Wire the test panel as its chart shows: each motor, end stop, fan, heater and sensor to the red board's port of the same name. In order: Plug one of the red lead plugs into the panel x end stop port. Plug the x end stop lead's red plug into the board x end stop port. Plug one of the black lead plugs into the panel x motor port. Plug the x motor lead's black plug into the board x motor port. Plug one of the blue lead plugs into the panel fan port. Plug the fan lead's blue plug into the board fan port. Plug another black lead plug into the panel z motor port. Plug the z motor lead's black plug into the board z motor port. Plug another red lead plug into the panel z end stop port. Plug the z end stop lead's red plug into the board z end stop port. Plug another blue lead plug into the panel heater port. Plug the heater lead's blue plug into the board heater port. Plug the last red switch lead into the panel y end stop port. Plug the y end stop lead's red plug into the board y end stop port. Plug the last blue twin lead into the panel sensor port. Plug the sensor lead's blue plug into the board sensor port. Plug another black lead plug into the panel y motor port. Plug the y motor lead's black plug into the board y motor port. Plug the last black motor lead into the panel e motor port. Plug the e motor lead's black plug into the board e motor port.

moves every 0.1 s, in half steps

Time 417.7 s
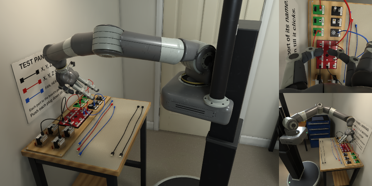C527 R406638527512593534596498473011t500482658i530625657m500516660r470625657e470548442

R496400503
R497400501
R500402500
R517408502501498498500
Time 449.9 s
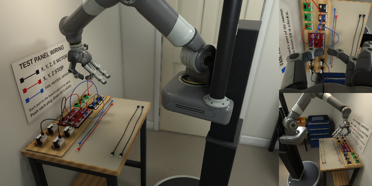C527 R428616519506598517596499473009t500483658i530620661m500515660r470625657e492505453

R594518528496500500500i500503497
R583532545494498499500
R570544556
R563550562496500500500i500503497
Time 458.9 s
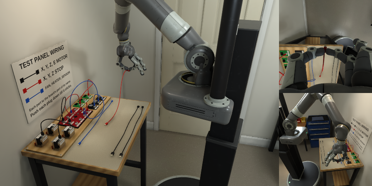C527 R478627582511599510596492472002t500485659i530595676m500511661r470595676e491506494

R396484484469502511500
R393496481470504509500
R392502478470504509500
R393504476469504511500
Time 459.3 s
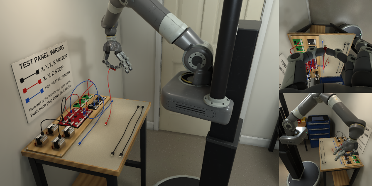C527 R455624578504599488595492471002t500485659i530595676m500511661r470595676e488513505

R395506477471504512500
R395506477471504512500
R394506475469502511500
R397520472472502510500
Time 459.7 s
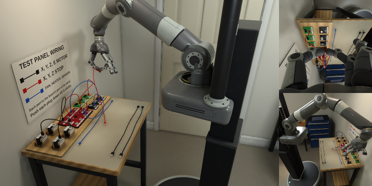C527 R432625573497595468595493470002t500485659i530595676m500511661r470595676e486525518

R407538470475504510500
R425562466480504508500
R449586464488502505500
R461598462493500505500
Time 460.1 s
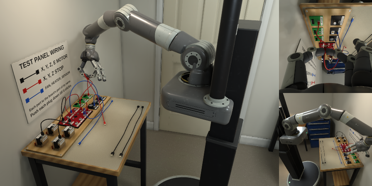C527 R417637567492589456595493469002t500485659i530595676m500511661r470595676e482543527

R465600464494500504500
R471590469496502503500
R477574475496502503500
R485548481
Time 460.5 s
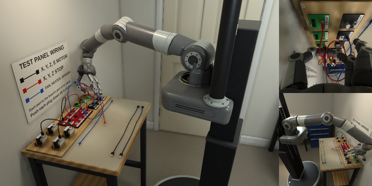C527 R410656561490587452595494469002t500485659i530595676m500511661r470595676e479556527

R490532488t500511493i500499501m500484490r500499501
R494514495t500510494m500485491
R496506495
Rt500511493m500483490r500499500
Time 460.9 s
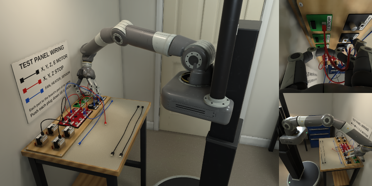C527 R409660560489587452595495469002t500485659i530594677m500511661r470594677e478559527

Rt500512492m500481488
Rt500513492m500480487
hold
Rr500501500
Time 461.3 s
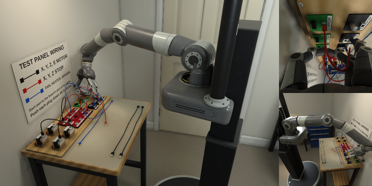C527 R409660560489587453595495469002t500486659i530594677m500511661r470594677e478559527

Rm500479487
hold
hold
hold
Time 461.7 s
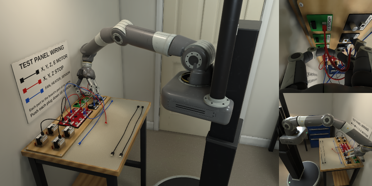C527 R409660560489587453595495469002t500486659i530594677m500511661r470595676e478559527

hold
hold
hold
hold
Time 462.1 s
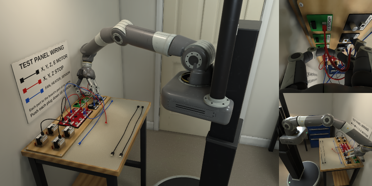C527 R409660560489587453595495469002t500486659i530594677m500511661r470595676e478559527

hold
hold
hold
hold
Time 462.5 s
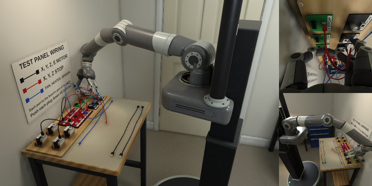C527 R409660560489587453595495469002t500486659i530594677m500511661r470595676e478559527

hold
hold
hold
hold
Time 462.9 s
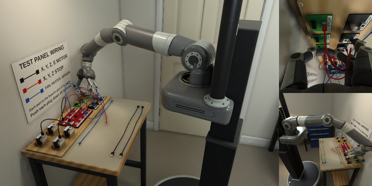C527 R409660560489587453595495469002t500486659i530594677m500511661r470595676e478559527

hold
hold
hold
hold
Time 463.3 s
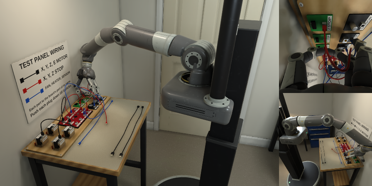C527 R409660560489587453595495469002t500486659i530594677m500511661r470595676e478559527

hold
hold
hold
hold
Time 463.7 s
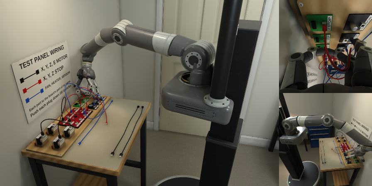C527 R409660560489587453595495469002t500486659i530594677m500511661r470595676e478559527

hold
hold
hold
hold
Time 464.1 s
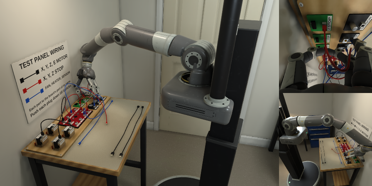C527 R409660560489587453595495469002t500486659i530594677m500511661r470595676e478559527

hold
R495510497501494498500
R494518499502490496500
R492520498502492496500
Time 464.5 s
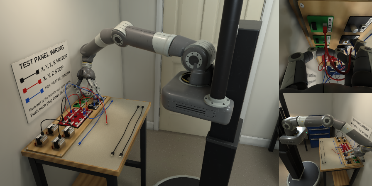C527 R409661560490588453596496471002t500486659i530594677m500511661r470595676e478561527

R491518495
R490514493t500513491m500478486
R493510492
R496506495
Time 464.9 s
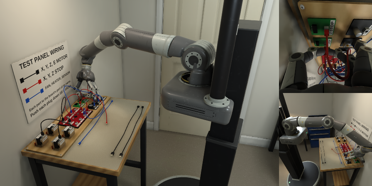C527 R409664560490588454596496472001t500486660i530594677m500511662r470595676e478563527

R496506495
R496504498509498496500
R497504501521498495500
R499502502526496493500
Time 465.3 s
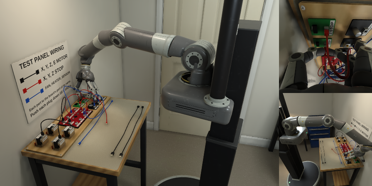C527 R409665560492591460596496472001t500487660i530594677m500511662r470595676e476560523

R498500504526496493500
R499500506528498494500
R499498506528496494500
R497498505518496496500
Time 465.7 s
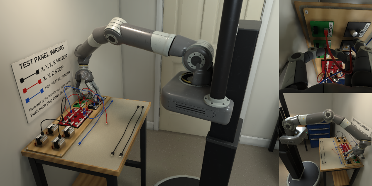C527 R409665561497597477596497472001t500487660i530594677m500511662r470595676e471554512

hold
hold
hold
hold
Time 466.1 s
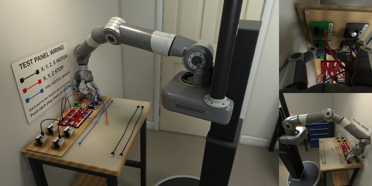C527 R409665561497598479596497472001t500487660i530594677m500512662r470595676e471553511

hold
R496500503
R496502503
R497504505
R498502508
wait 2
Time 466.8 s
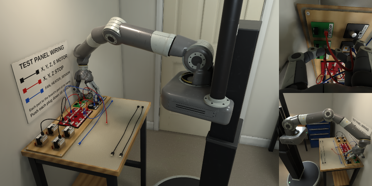C527 R409665562497598480596497473001t500487660i530594677m500512662r470595676e471553511

hold
R499504506501506498500
R499504506501510498500
R500504509501508498500
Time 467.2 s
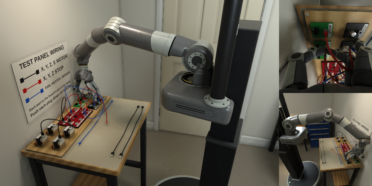C527 R409665562497598480595497470001t500487660i530594677m500512662r470595676e471553510

R502504510
R503504508
hold
hold
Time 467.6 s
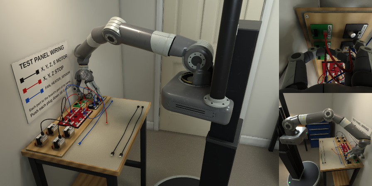C527 R409665563497598480595497468001t500487660i530594677m500512662r470595676e471553511

Rt500515489i500501499m500474483
R502506505t500519486m500469477
R503508504
R504512502m500468476
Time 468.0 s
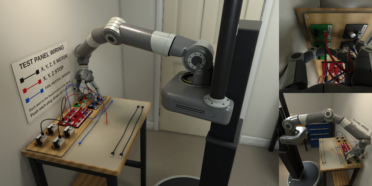C527 R409665563497598480595497468001t500487659i530595676m500512662r470595676e471553511

hold
hold
R505510503
hold
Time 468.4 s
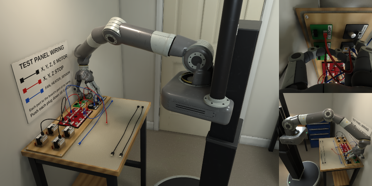C527 R410665563497598480595497468001t500487659i530595676m500512662r470595676e471553511

R504510502
R504514502
R506516501
R506520501
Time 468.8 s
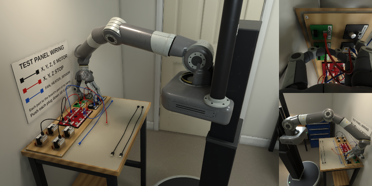C527 R410666563496598480595497468001t500487659i530595676m500512662r470595676e471553511

R504522500
hold
hold
R504510500
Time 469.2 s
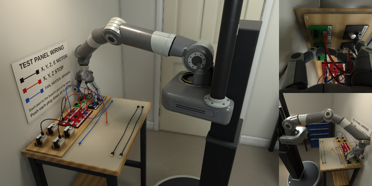C527 R410666563496598480595497468002t500487659i530595676m500512662r470595676e471554511

R504500500
R503500499
hold
hold
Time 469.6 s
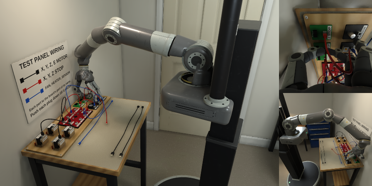C527 R410666563497598480595497468001t500487659i530595676m500511662r470595676e471553511

hold
R503500499506498496500
R501500498513494493500
R502502496515492492500
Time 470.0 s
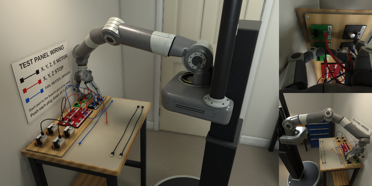C527 R410665563500599486596496471001t500487659i530595676m500511662r470595676e470553508

R502502496514494494500
R501502498509496496500
hold
hold
R503506499
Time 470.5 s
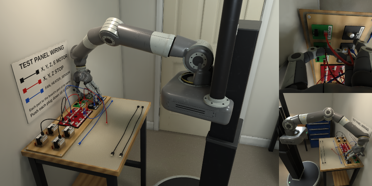C527 R410665562502600491596495472001t500487659i530595676m500511662r470595676e468553504

R503508499
R503512499
R503514499
R503514499
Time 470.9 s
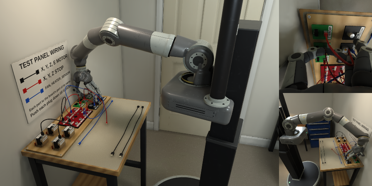C527 R410665562502600491596496473001t500487659i530595676m500512662r470595676e468553504

R503514499501500498500
hold
R503508499
hold
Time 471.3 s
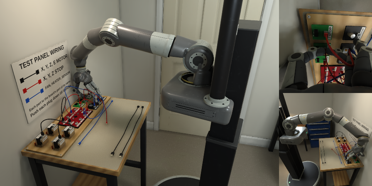C527 R409666562502600492596495472001t500487659i530595676m500511662r470595676e468553503

R503510499
R503512499
R503514499
R504516500
R504518500
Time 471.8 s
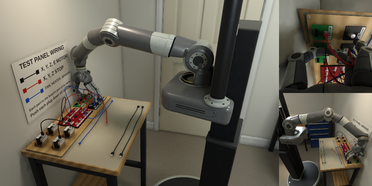C527 R409666562502600492596496473001t500487659i530595676m500512662r470595676e468553503

hold
hold
R503508499
R503500499
